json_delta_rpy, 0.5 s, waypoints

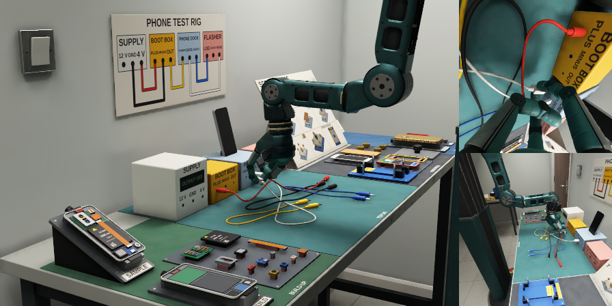R 437 5 49, 51 -19 -84, 78 -30 54, 18, tips 0 30 106, 10 6 153, -10 6 153. Base. Camera -381 1265 454, 57 -79 -22, -81 -59 -1

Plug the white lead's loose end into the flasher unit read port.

{"arm": {"position": {"x": -7.9, "y": -142.5, "z": 18.8}, "rotation": {"roll": 4.8, "pitch": -4.0, "yaw": -32.0}, "grip": 0.03, "thumb": {"thumb_x": 0.0, "thumb_y": 0.0, "thumb_z": 0.6}, "index": {"index_x": -15.6, "index_y": -8.8, "index_z": -8.8}, "middle": {"middle_x": 16.1, "middle_y": -9.5, "middle_z": -9.2}}, "base": {"forward": 0.2, "left": 0.0, "turn_left": 0.0}}
